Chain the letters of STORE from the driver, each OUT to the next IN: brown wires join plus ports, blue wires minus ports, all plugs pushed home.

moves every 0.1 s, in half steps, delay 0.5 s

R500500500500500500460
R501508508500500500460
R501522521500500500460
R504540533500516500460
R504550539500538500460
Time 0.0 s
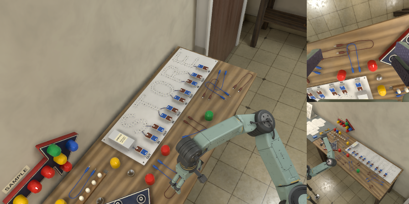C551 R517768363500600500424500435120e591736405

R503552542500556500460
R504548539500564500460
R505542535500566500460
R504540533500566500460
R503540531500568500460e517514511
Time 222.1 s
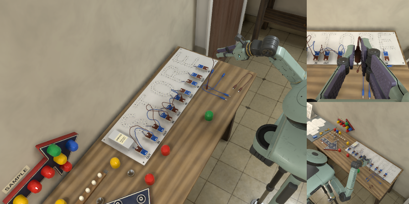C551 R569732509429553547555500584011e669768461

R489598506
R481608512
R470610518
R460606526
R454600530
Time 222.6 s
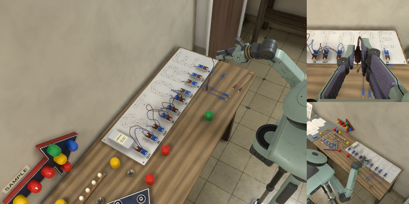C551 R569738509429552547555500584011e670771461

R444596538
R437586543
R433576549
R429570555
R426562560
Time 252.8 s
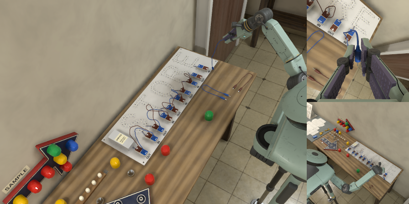C551 R587745553446576536511464593011e657748467

R456492395488516537500
R456498390490510530500
R459504396494504517500
R464506411e511516489
R473506433e500518506
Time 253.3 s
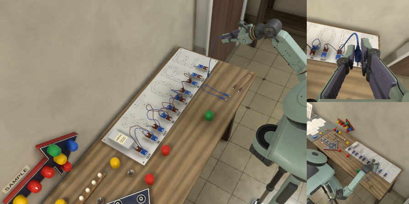C551 R579732533429553547547486587011e672753455

R481506456e500510504
R490504480
hold
hold
R501500502
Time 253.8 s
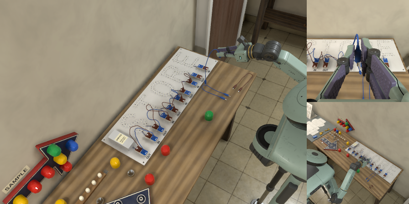C551 R569731508425543550555500583011e681757444

hold
hold
hold
hold
hold
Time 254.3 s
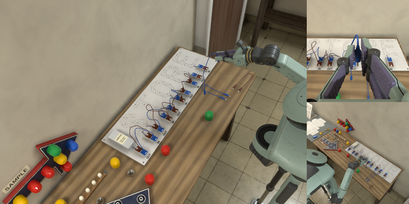C551 R566732503424543549555500584011e681758445

hold
hold
hold
hold
hold
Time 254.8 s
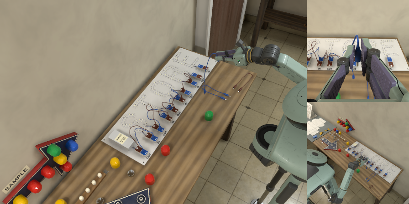C551 R567732503424543549554500584011e681758445

hold
hold
hold
hold
hold
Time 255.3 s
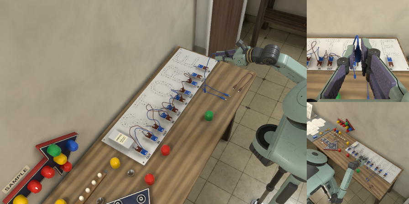C551 R567732503424543549554500584011e681758445

hold
hold
hold
hold
hold
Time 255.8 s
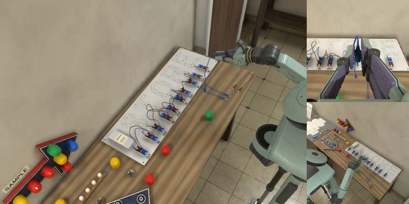C551 R567732503424543549554500584011e681758445

hold
hold
hold
R500520500e499524509
R498546501e503540507
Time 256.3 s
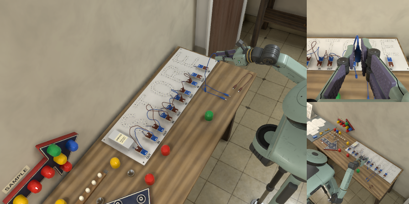C551 R567732503424543549554500584011e681758445

R493580505e509556501
R488606509e506578504
R478616515e501580508
R468618523
R457612527
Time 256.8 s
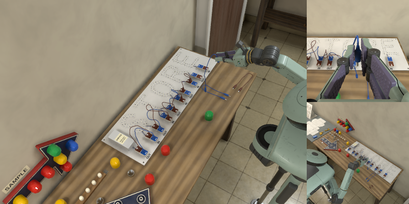C551 R566735503424543549554500584011e681760445

R448606532
R438600540499502498500
R430594546
R420584547
R417574546
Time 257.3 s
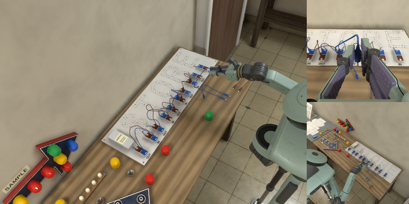C551 R561763507424543549554500584011e682779447

R421570534
R431568520
R454550502
R474534493
R489516493
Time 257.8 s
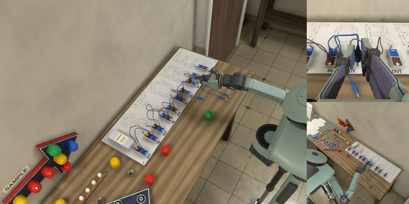C551 R542788518424543549554500584011e671791459

R497506499
hold
hold
hold
hold
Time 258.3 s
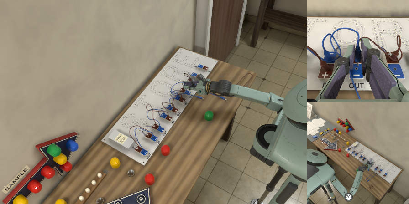C551 R528802520425543549555500584011e659800467

hold
hold
R501500502
hold
hold
hold
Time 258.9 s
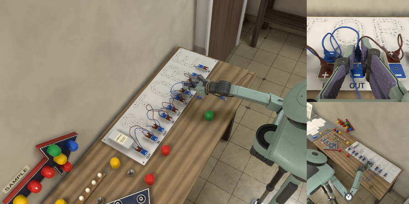C551 R528802520425543550555500584011e658801467

R499506498
R499514498
R499516498
R500512500
R500508500
R502504499
hold
